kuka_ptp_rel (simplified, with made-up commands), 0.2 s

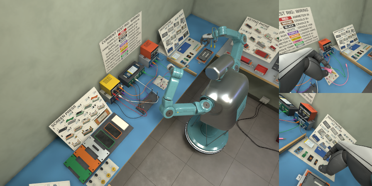R joints 152 73 -83 123 -83 99 -125, 469 -309 223, 0 4 -100, 100 -7 -1, 11, tips 15 29 124, 15 65 125, 6 44 74. L joints 126 54 -42 107 -73 100 -117, 466 193 317, -12 -47 -87, -98 21 2, 0, tips 6 -41 122, 21 -53 126, 6 -46 63. Torso joints 92. Base. Camera 76 1067 1474, 35 -40 -85, -77 -64 -1

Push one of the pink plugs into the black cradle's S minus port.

R: GRIP(10.5)
L: PTP_REL {A1 0.37, A2 2.33, A3 -1.11, A4 1.23, A5 -3.84, A6 3.00, A7 -1.93}
L: GRIP(0.3)
L: SET_thumb({thumb_x -0.4, thumb_y -3.4, thumb_z -2.0})
L: SET_index({index_x -0.2, index_y 4.9, index_z -2.4})
